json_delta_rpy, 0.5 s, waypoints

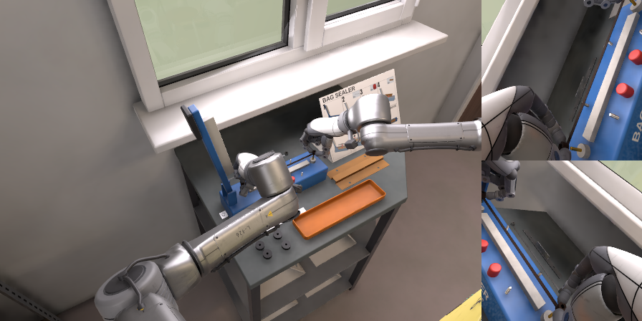R 618 -261 817, 6 3 -100, 92 38 7, 0, tips 18 38 122, 19 62 124, 7 48 71, -11 45 63. L 632 -14 818, 24 31 -92, -88 47 -7, 0, tips 18 -39 123, 19 -62 124, 7 -47 72, -11 -45 64. Base. Camera 152 238 1506, 60 -32 -73, -52 -85 -5

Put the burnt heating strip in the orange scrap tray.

{"right": {"position": {"x": -127.4, "y": -83.0, "z": -37.2}, "rotation": {"roll": 0.0, "pitch": 0.0, "yaw": -0.5}, "thumb": {"thumb_x": -1.0, "thumb_y": 3.9, "thumb_z": -0.8}, "index": {"index_x": 0.8, "index_y": -3.3, "index_z": -1.6}, "middle": {"middle_x": 0.0, "middle_y": 0.0, "middle_z": -0.1}, "ring": {"ring_x": 0.1, "ring_y": -0.8, "ring_z": 0.6}}, "left": {"position": {"x": -124.8, "y": -83.2, "z": -36.4}, "rotation": {"roll": 0.0, "pitch": -0.1, "yaw": -0.5}, "thumb": {"thumb_x": 0.0, "thumb_y": -4.0, "thumb_z": -1.2}, "index": {"index_x": 0.5, "index_y": 3.4, "index_z": -1.4}, "middle": {"middle_x": 0.0, "middle_y": -0.1, "middle_z": 0.3}, "ring": {"ring_x": 0.0, "ring_y": 0.0, "ring_z": 0.1}}, "base": {"forward": -0.1, "left": 0.1, "turn_left": 0.0}}
